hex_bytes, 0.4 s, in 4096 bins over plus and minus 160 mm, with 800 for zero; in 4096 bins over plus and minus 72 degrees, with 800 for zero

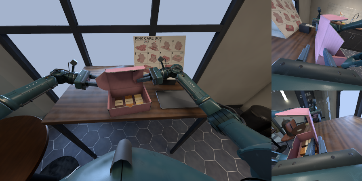R 18 298 427, -98 20 -9, -9 0 100, 12. L -186 300 410, 97 22 10, 9 2 -100, 46. Base. Head -6 42. Camera 1262, 0 67 74, 100 0 0

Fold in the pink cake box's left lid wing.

800800800800800800E9B8688269EA7FB7FF802BBE800800800800800
